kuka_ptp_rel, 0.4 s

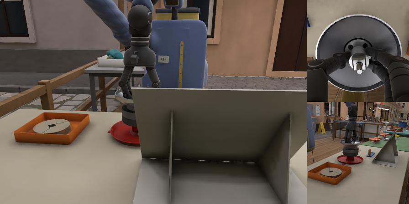R joints 131 19 -122 102 -67 33 -98, 750 -52 944, 1 -2 -100, -5 -100 2, 28, tips 0 -26 176, 15 25 178, -15 24 177. Torso joints 467. Base. Camera 1488 136 1185, -93 -17 -32, -18 98 0

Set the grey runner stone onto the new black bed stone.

PTP_REL {A1 -0.25, A2 -0.04, A3 -0.09, A4 -0.08, A5 0.15, A6 -0.11, A7 -0.48}
GRIP(29.4)
SET_thumb({thumb_x 0.0, thumb_y -28.6, thumb_z 11.8})
SET_index({index_x 0.0, index_y 24.8, index_z 8.8})
SET_middle({middle_x 0.0, middle_y 22.6, middle_z 8.3})
